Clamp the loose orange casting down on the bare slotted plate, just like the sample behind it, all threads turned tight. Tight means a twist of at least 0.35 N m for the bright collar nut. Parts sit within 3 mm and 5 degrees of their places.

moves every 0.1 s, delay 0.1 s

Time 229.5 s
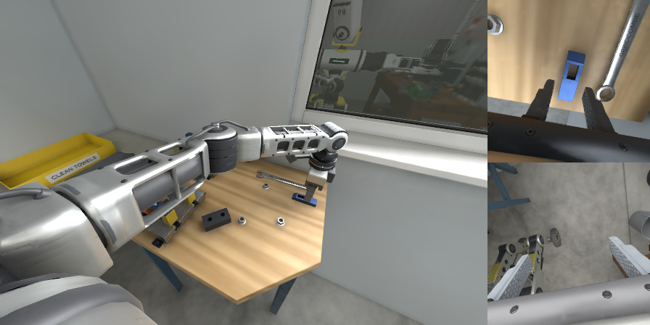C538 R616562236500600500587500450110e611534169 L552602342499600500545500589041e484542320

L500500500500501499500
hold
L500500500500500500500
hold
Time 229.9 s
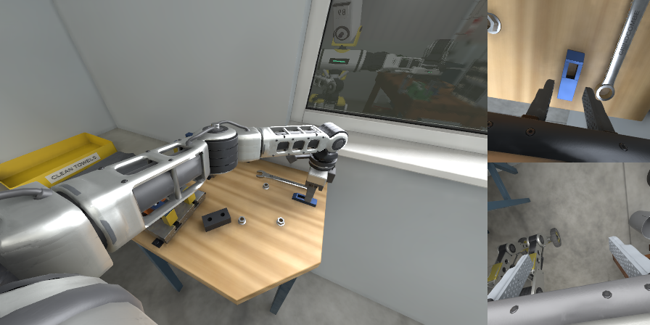C538 R616562236500600500587500450110e612534169 L552602342500600500545500589041e484542321

L500501501
L500508501
L499516500
L499518500
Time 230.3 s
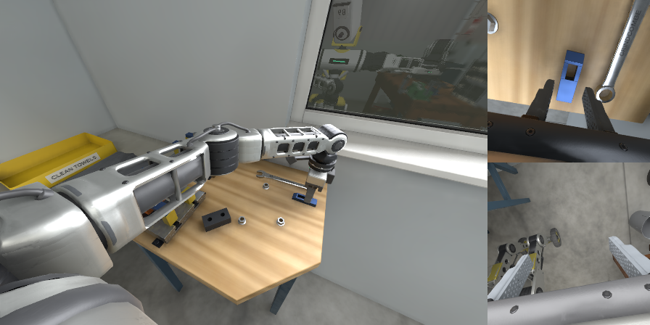C538 R616562236500600500586500450110e612534169 L552606342500600500545500589041e484544320

L500515500
L500508500
hold
hold
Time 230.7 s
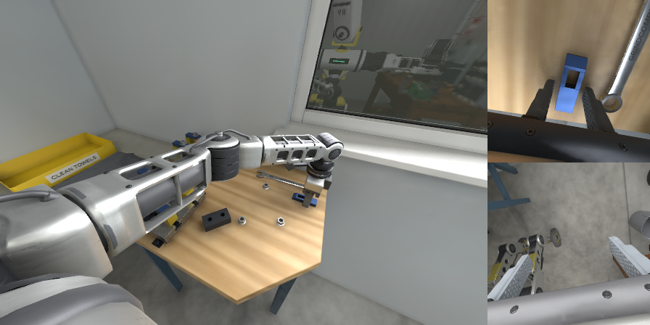C538 R616562236500600500586500450110e612534169 L552610343500600500545500589041e484546319

L500500500500500500460
L500500500500500500460
L500500500500500500470
hold
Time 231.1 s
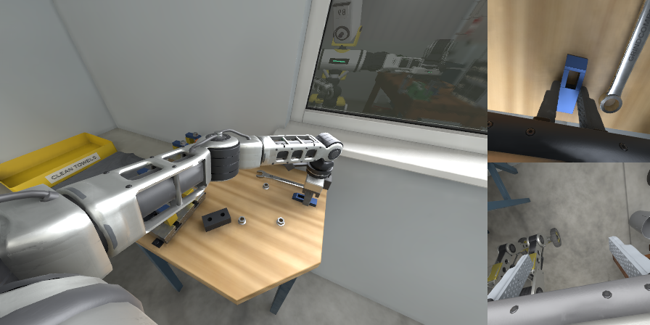C538 R616562236500600500586500450110e612534169 L552610343500600500545500589025e484546319

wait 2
L488490500
L475481499e469488518
L461476500
L453476499
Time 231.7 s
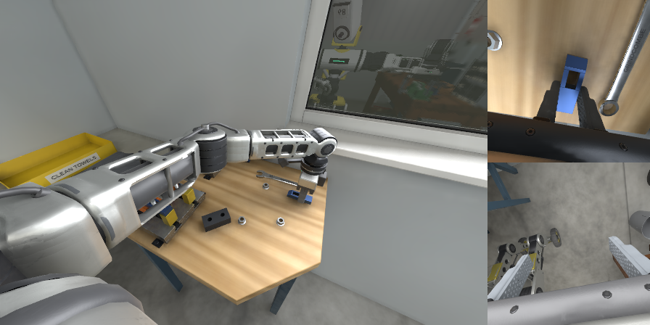C538 R616562236500600500587500450110e612534169 L542604342500600501545499589025e473542325

L449477499499499500500
L448478499
L447480499
L447481499
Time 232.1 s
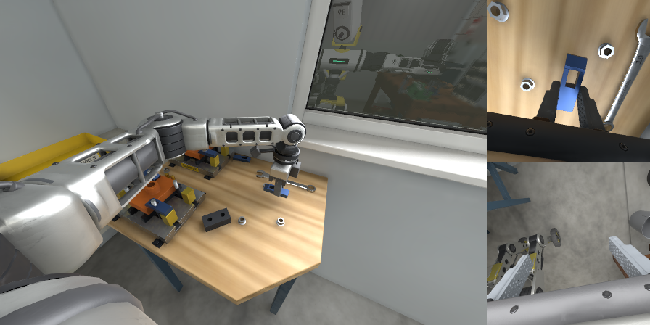C538 R616562236500600500587500450110e612534169 L520595342500600500544500590025e449539330

L447481499e448489497
L447481499500499500500e449489493
L446482499e450489489
L446483499
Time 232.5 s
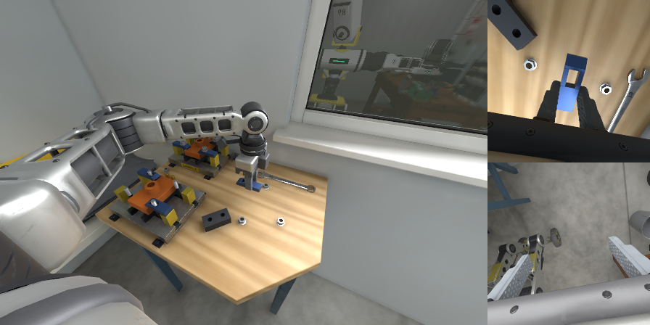C538 R616563236500600500587500450110e612534169 L497588341500600500544500590025e426535327

L447484499
L447484499
L446485499
L446487498500499501500
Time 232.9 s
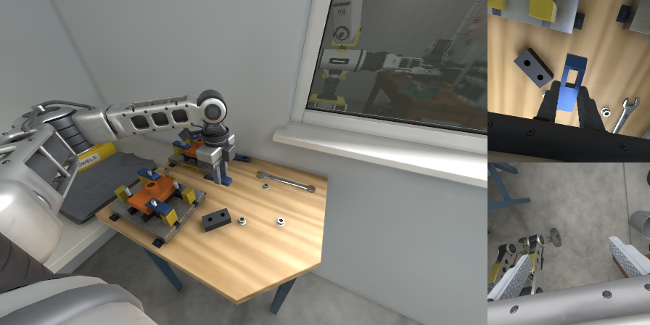C538 R616563236500600500587500450110e612534169 L474581341501600500544499590025e406532318

L446489498
L448491499
L457498499
L469505499
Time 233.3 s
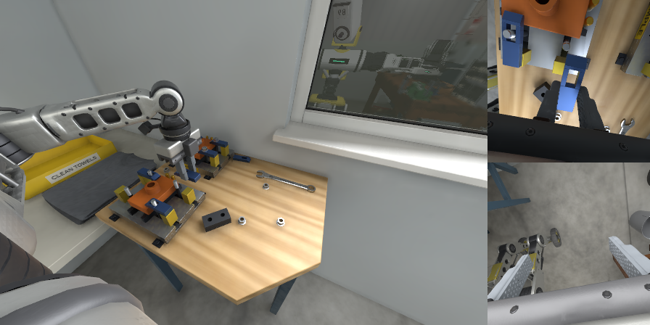C538 R616563236500600500586500450110e612534169 L453578341500600500543500590025e391531304

L484505500
hold
hold
hold
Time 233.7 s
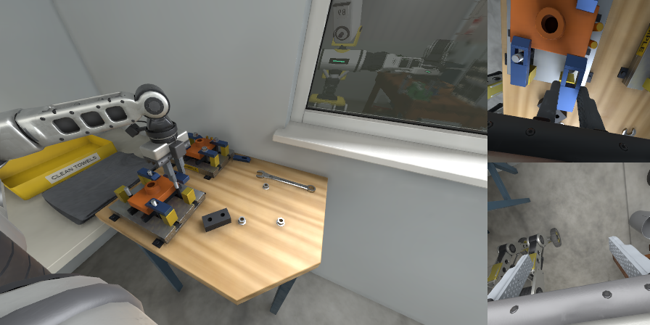C538 R616563236500600500586500450110e612534169 L449579340500600500543500590025e389531301

L500504500
L500509500500500499500
L500513500
L500515500
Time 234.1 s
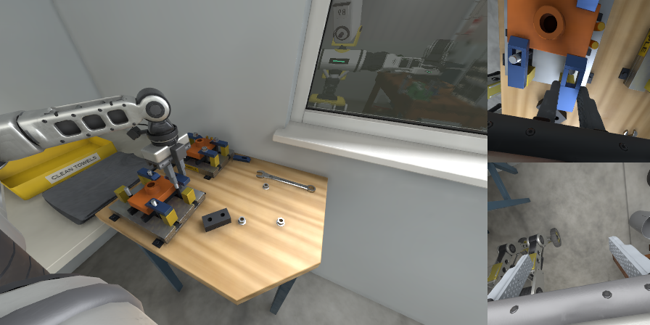C538 R616563236500600500587500450110e612534169 L449583341501600500543500590025e388531301

L500517500
L500516500
L500512500
L500507499
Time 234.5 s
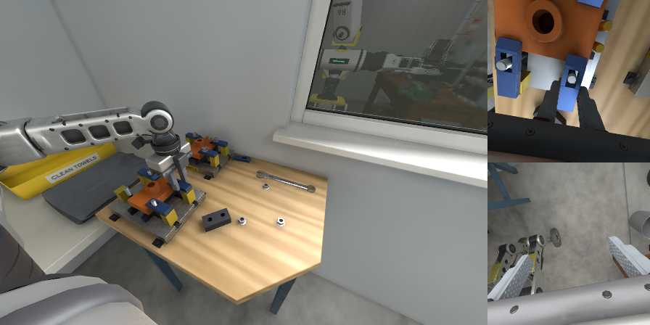C538 R616563236500600500587500450110e612534169 L449590341501600500543500590025e388532301

hold
hold
L500501500499500500512
hold
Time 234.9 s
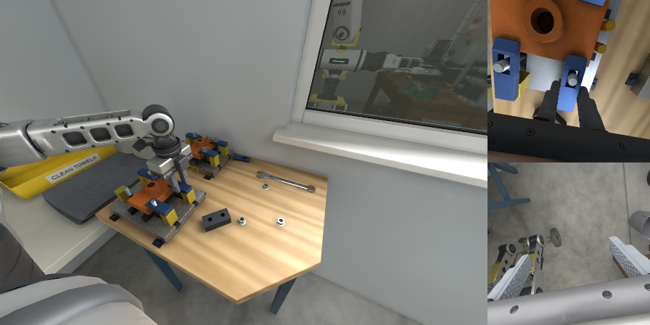C538 R616563236500600500587500450110e612534169 L449590341501600500543500590031e388532301

L500501500500500500500
hold
hold
hold
L504487504501503501500
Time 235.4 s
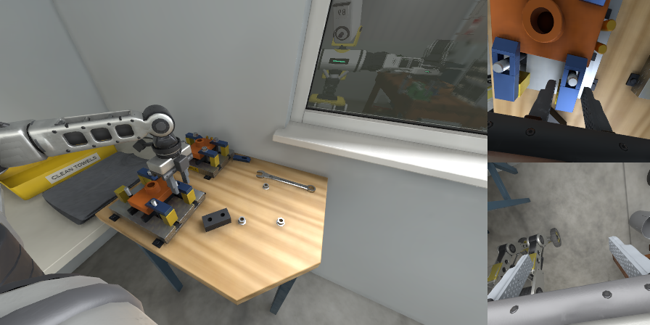C538 R616563236500600500587500450110e612534169 L449590340501600500543500590037e388532301

L508476509501506502500
L514477516502510504500
L518486522503514505500e522497525
L521494526504517505500e525497526
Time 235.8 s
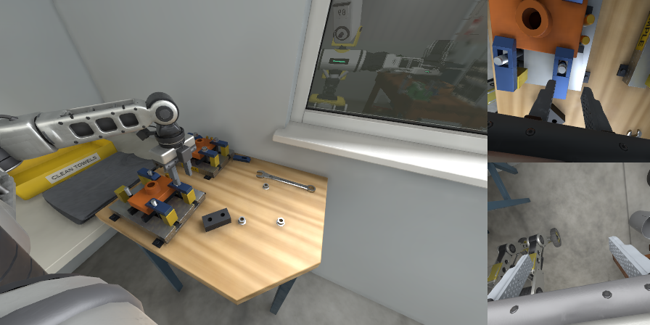C538 R616563236500600500586500450110e612534169 L453582345497600502553500585037e395532308

L521499526504517505500
L521502526504517505500
L522504526505517505500
L522507526506517505500
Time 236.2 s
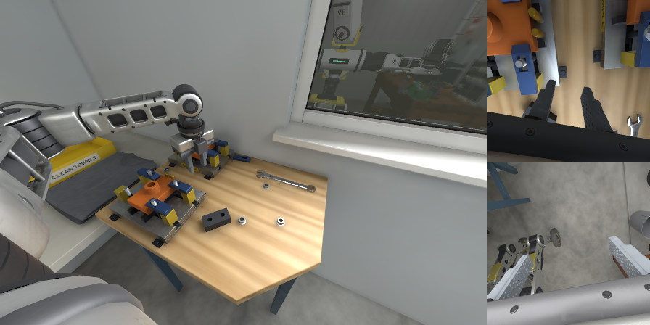C538 R616562236500600500587500450110e612534169 L462582357491599510573500568037e406532318

L522508526506517504500
L522508526506517503500
L522509526506517503500
L522510526506517503500
